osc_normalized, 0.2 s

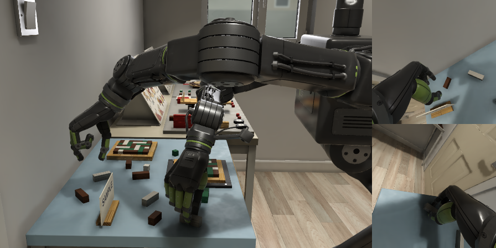R 374 254 21, -1 0 -100, 37 93 0, 4, tips 15 34 125, 15 62 125, 6 44 74, -10 40 66, -22 39 60. L 623 182 118, 0 0 -100, -99 -17 0, 20, tips 15 -22 124, 16 -71 126, 6 -43 74, -10 -40 66, -22 -39 60. Base. Camera 318 911 419, 10 -95 -28, -99 -11 1

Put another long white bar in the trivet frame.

[0.001, -0.012, 0.037, -0.001, 0.001, -0.007, 1.00, 0.002, 0.042, -0.013, 0.009, -0.040, -0.015, 0.000, 0.000, -0.009, 0.000, -0.001, -0.011, 0.001, 0.001, -0.012, 0.014, -0.002, -0.027, 0.000, 0.000, 0.000, 0.58, 0.000, 0.000, 0.000, 0.000, 0.000, 0.000, 0.000, 0.000, 0.000, 0.000, 0.000, 0.000, 0.000, 0.000, 0.000, 0.000, 0.000, 0.000]
